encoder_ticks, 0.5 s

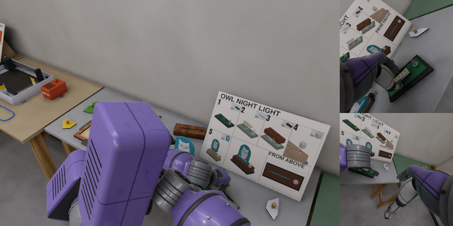R joints 155 26 -78 132 -85 100 -74, 355 -10 245, 0 0 -100, 100 0 0, 96, tips 15 -12 123, 21 106 124, 4 106 125, -13 107 122. L joints 79 40 -45 126 27 -113 57, 500 190 33, -3 18 -98, -98 -20 -1, 24, tips 15 -27 125, 23 -66 125, 7 -66 126, -10 -42 59. Torso joints 347. Base. Camera 145 -329 892, 26 74 -62, 94 -35 -2
3816,2347,1164,3548,1077,3188,1202,96,15,-12,123,21,106,124,4,106,125,-13,107,122,2942,2504,1532,3480,2350,760,2694,24,15,-27,125,23,-66,125,7,-66,126,-10,-42,59,347,0,0,2048

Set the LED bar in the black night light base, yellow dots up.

3816,2347,1164,3548,1077,3188,1202,96,15,-12,123,21,106,124,4,106,125,-13,107,122,2942,2504,1532,3480,2350,761,2694,11,15,-35,125,23,-60,126,6,-59,126,-10,-40,66,347,0,0,2048
